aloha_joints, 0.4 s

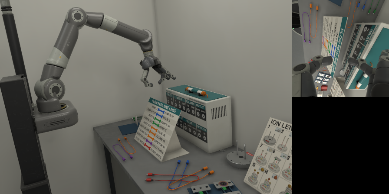R joints -21 26 -22 93 -14 67 -29, 652 22 358, 10 -10 -99, 98 18 8, 42, tips 0 -34 158, 30 122 159, 0 31 160, -30 122 159. Torso joints 960. Base. Camera 2 -1414 689, 36 90 -25, 91 -40 -11
[-0.374, 0.462, -0.380, 1.617, -0.240, 1.169, -0.498, 0.28, 0.000, -0.034, 0.158, 0.030, 0.122, 0.159, 0.000, 0.031, 0.160, -0.030, 0.122, 0.159, 0.960, 0.000, 0.000, 0.000]

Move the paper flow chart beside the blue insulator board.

[-0.480, 0.560, -0.549, 1.545, -0.237, 1.264, 0.131, 0.28, 0.000, -0.034, 0.158, 0.030, 0.125, 0.156, 0.000, 0.031, 0.160, -0.030, 0.125, 0.156, 0.960, 0.000, 0.000, 0.000]
